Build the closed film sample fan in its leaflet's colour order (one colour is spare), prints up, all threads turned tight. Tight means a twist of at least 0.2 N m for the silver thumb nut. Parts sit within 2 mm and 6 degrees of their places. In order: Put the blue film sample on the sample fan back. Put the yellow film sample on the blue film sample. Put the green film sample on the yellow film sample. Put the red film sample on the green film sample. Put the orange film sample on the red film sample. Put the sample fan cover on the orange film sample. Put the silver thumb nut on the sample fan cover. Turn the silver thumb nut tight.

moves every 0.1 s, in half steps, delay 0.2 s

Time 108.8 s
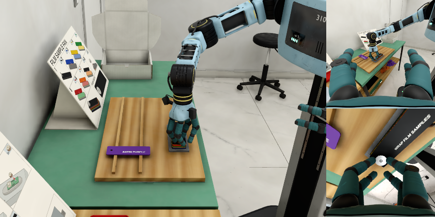C529 R526662495506600494568500574020t519483633i519519633m481513631r481487631e544597571 L599599436437507577577507563112t519566631i519434631m481434631r481566631e684542419

R493500495500580500500t500521490i500468482m500478486r500522486
R487498493500614500500t500523489i500466481m500479487r500521487
R483504493500636500500t500517492i500474485m500481489r500519489
R478504498498648501500i500473484m500480488r500520488e504512500
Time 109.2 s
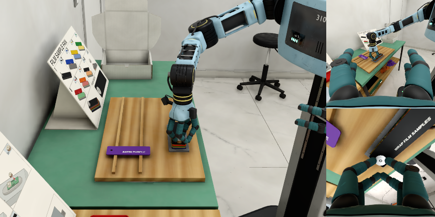C529 R526661494505600494576500565008t519488628i519512628m481505626r481495626e545598571 L599599436437507577577508563112t519566631i519434631m481434631r481566631e684542419

R478504501498652501500t499518491i500472483m500479487e504512500
R478504505498654501500e504512500
R479504511498654501500
R481504515498654501500
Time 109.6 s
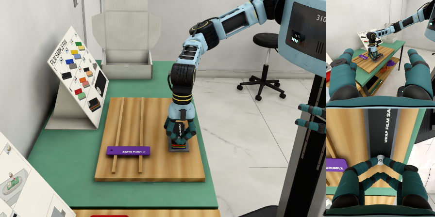C529 R522661493499600492599500488008t519488628i519512628m481505626r481495626e545600571 L599599436437507577577507563112t519566631i519434631m481434631r481566631e684543419

R483504518498654501500
R486504521498654501500
R490504524498656501500
R494504526501656502500
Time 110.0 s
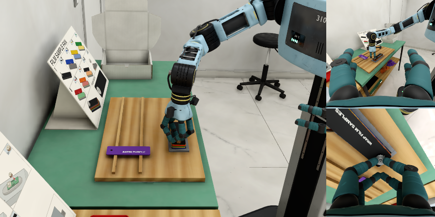C529 R519662495493600495559500419008t519488628i519512628m481505626r481495626e547603571 L599599436437507577577507563112t519566631i519434631m481434631r481566631e684543419

R498504526501648502500
R502504524501632502500e511514494
R503504519501602502500
R503504514501564502500
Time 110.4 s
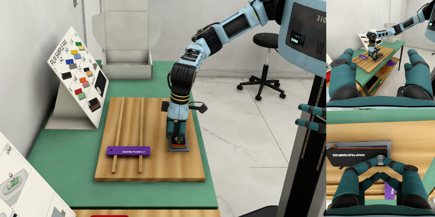C529 R519662498492600501483500401008t519488628i519512628m481505626r481495626e549606570 L600599436437507577577507563112t519566631i519434631m481434631r481566631e684543419

hold
R499504507
hold
R498504505500502500500
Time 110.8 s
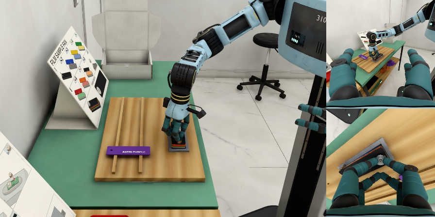C529 R519662500493600504450500413008t519488628i519512628m481505626r481495626e549606570 L599599436437507577577507563112t519566631i519434631m481434631r481566631e684543419

hold
R499504507500510500500
R500504509501524502500
R503504510501540502500
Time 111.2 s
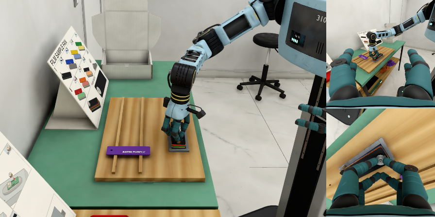C529 R519662500493600504449500414008t519488628i519512628m481505626r481495626e549606570 L599599436437507577577507563112t519566631i519434631m481434631r481566631e684543419

R504504512501550502500
R504504512500554500500
R504504512500556500500
R506504511501556502500
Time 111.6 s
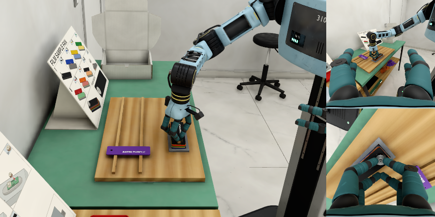C529 R520662501494600505431500428008t519488628i519512629m481505626r481495626e550608570 L599599436437507577577507563112t519566631i519434631m481434631r481566631e684543419

R506504511503556501500
R507504510503556501500
R507504510500556500500
R507504510500556500500
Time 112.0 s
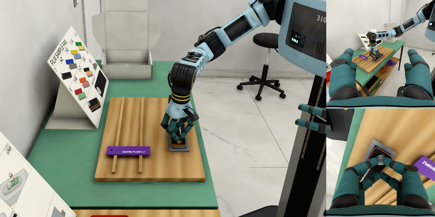C529 R521662501496600507413500451008t519488628i519512629m481505626r481495626e551609569 L599599436437507577577507563112t519566631i519434631m481434631r481566631e684543419

R507504510500556500500
R509504509502556499500
R509502509503556501500
R508502507503556501500
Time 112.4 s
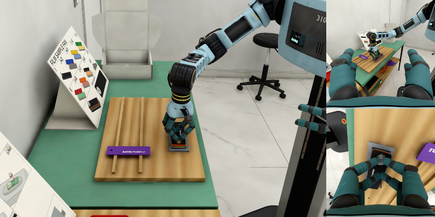C529 R522662502498600507402500478008t519488628i519512629m481505626r481495626e553611569 L599599436437507577577507563112t519566631i519434631m481434631r481566631e684543419

R508504507502556499500
R510504506500556500500
R510504506500556500500e506506494
R510504506500556500500
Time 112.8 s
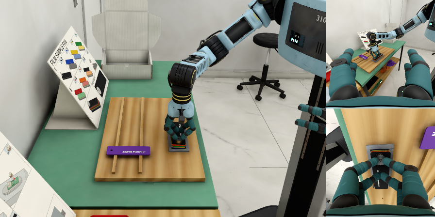C529 R523662502501600508400500508008t519488628i519512628m481505626r481495626e554613568 L599599436437507577577507563112t519566631i519434631m481434631r481566631e684543419

R509502504502556499500
R509502504502556499500
R511502503502556499500
R510502502502556499500
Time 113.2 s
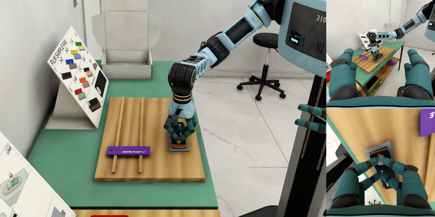C529 R524662502503600507407500536008t519488628i519512628m481505626r481495626e555614567 L599599436437507577577507563112t519566631i519434631m481434631r481566631e684542419

R510502502502556499500
R508504502500550500500
R506504503500540500500
R505504504500530500500
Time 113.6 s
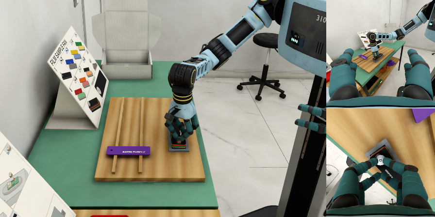C529 R525662501505600506421500561008t518488628i519512629m481505626r481495626e557615566 L599599436437507577577507563112t519566631i519434631m481434631r481566631e684542419

R504502503502524499500
R504502503502522499500
R504502503502520499500
R504502503502520499500
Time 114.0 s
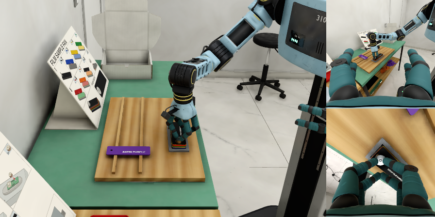C529 R526662501506600506430500571008t518488628i519512629m481505626r481495626e558616565 L599599436437507577577507563112t519566631i519434631m481434631r481566631e684543419

R504502503502520499500
R505504504500520500500
R505504504500520500500
R504504503500520500500
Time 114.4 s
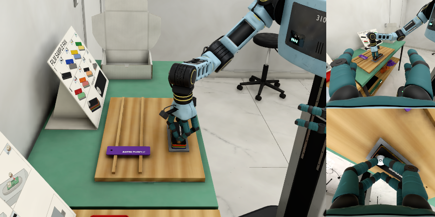C529 R526662500506600505436500577008t518488628i519512629m481505626r481495626e559616565 L599599436437507577577507563112t519566631i519434631m481434631r481566631e684543419

R504502503502520499500
R504502503501522497500
R504502503501522497500
R504502503499520498500
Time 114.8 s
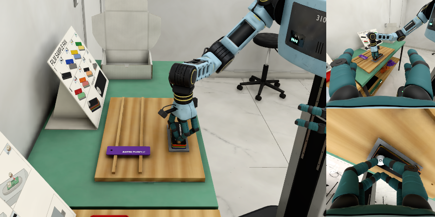C529 R526662500507600505445500584008t518488628i519512629m481505626r481495626e560617564 L599599436437507577577507563112t519566631i519434631m481434631r481566631e684543419

R502498504500496500500
hold
hold
hold
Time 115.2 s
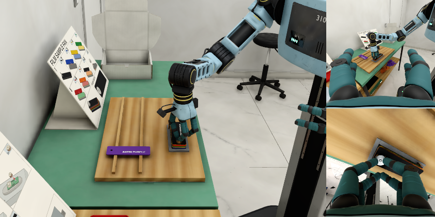C529 R526662500507600504447500585008t518488628i519512629m481505626r481495626e560617564 L599599436437507577577507563112t519566631i519434631m481434631r481566631e684543419

hold
R501500502500510500500t500514494i500478489m500485492r500515492
R502500499500520500500t500508497i500487494m500493497r500507497
R502500499500528500500t500507498i500488495m500494498r500506498
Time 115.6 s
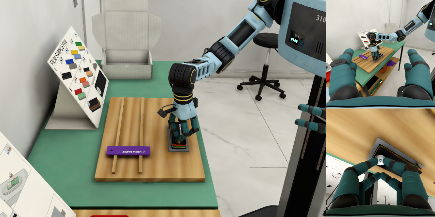C529 R526662500507600504446500584008t518488628i519512629m481505626r481495626e560617564 L599599436437507577577507563112t519566631i519434631m481434631r481566631e684542419

R504500498500530500500t501510496i500484493m500491495r500509495
R504500500500528500500t501512495i500481491m500487493r500513493
R504500500500524500500t501514493i500477488m500484490r500516490
R503500501500518500500t501517492i500474485m500481488r500519488
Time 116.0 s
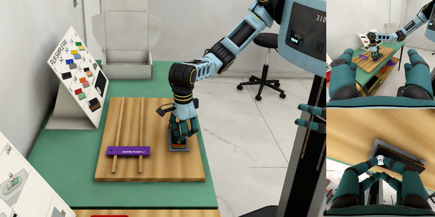C529 R527661500507600503459500591009t518488629i519512629m481505627r481494627e561618563 L599599436437507577577507563112t519566631i519434631m481434631r481566631e684543419

Rt501519491i500471483m500479486r500521486
hold
Rr500521487
hold
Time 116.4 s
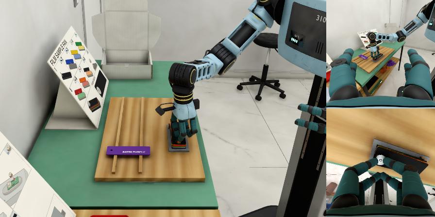C529 R527661499507600503466500594009t518488629i519512629m481505626r481495626e561618563 L599599436437507577577507563112t519566631i519434631m481434631r481566631e684543419

hold
Rt501516492i500475485m500482489r500517489
R502496504t501503498i500490495m500498498r500502498
R502480504t501487502i500510501m500518504r500482504
R502462504498500501500t501482502i500518502m500525504r500475504
R501438511496490509500t500482502i500521503m500523504
R500426521492478518500t500491501i500514502r500486502
R497420540484458534500i500506500
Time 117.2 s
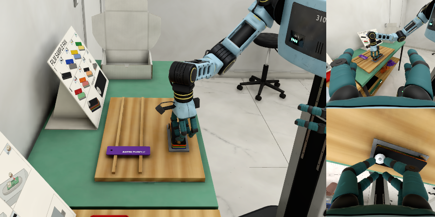C529 R527658499507600502466500594031t519475631i519522630m481521630r481479630e561618563 L599599436437507577577507563112t519566631i519434631m481434631r481566631e684543419

R493420558474442545500i500501500e489514610
R488428572465428553500e496514650
R488440579456422553500
R486462580449420550500
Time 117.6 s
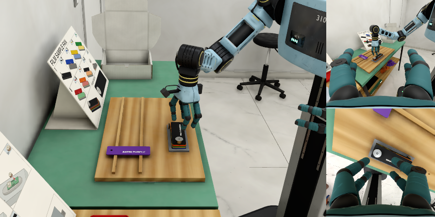C529 R525646505490599492446501584045t518469631i519531631m481530631r481470631e559620578 L599599436437507577577507563112t519566631i519434631m481434631r481566631e684543419

R484482576447420544500
R485494562452432537500
R488498545462448527500
R492498527475470518500
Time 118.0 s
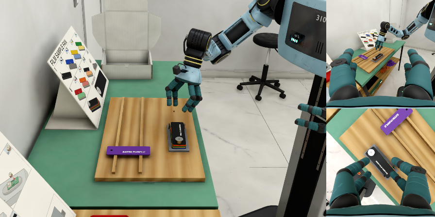C529 R522641516475588459416502555045t518469631i519531631m481530631r481469631e566620606 L599599436437507577577507563112t519566631i519434631m481434631r481566631e684543419

R496500514
R498500505495494503500
hold
hold
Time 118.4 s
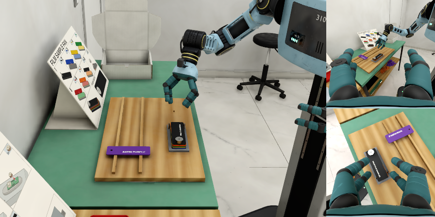C529 R521640519476579444408500539045t518469631i519531631m481530631r481469631e569619614 L599599436437507577577507563112t519566631i519434631m481434631r481566631e684543419

hold
hold
hold
hold
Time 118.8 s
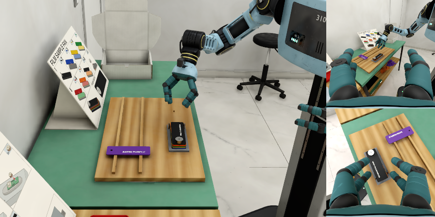C529 R521640519476579443408500538045t518469631i519531631m481530631r481469631e570619615 L599599436437507577577507563112t519566631i519434631m481434631r481566631e684543419

hold
hold
hold
hold
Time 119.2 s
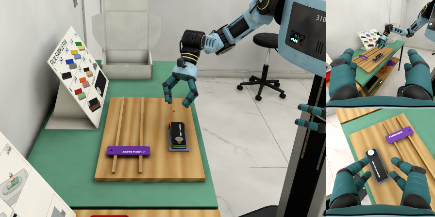C529 R521640519476579443408500538045t518469631i519531631m481530631r481469631e570619615 L599599436437507577577507563112t519566631i519434631m481434631r481566631e684543419

hold
hold
hold
hold
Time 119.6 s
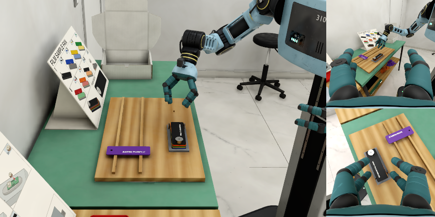C529 R521640519476579443408500538045t518469631i519531631m481530631r481469631e570619615 L599599436437507577577507563112t519566631i519434631m481434631r481566631e684543419

done
